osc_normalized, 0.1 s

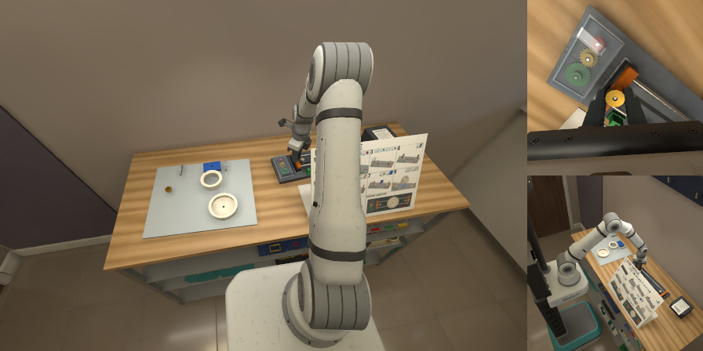R 615 -99 76, 0 0 -100, 75 -66 1, 24. Base. Head -9 52. Camera -1 139 763, 61 -9 -78, -15 -99 0

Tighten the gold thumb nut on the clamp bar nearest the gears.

[0.000, 0.000, 0.000, 0.000, 0.000, -0.319, 0.76, 0.000, 0.000, 0.000, 0.000, 0.000]
